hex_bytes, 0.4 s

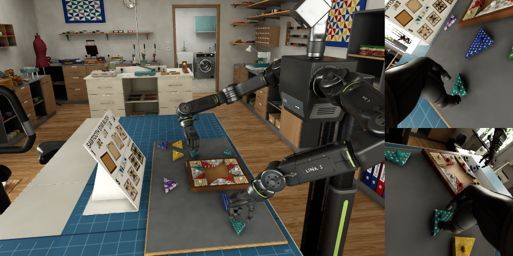R 1 555 1248, 0 100 0, 43 0 -90, 17, tips 13 18 105, 13 59 106, 6 37 62, -8 34 55, -18 33 51. L 139 551 707, 0 100 0, 91 0 -41, 24, tips 13 -14 104, 13 -64 105, 5 -37 63, -8 -34 55, -18 -33 50. Base. Camera 597, -1 33 94, 100 2 0

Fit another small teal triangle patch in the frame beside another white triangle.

7FA7F28718187F4800E9580285A7FC80179D80C800800800800800800800800800800800800800800800B40800800800800800800800800800800800800800800800800800800
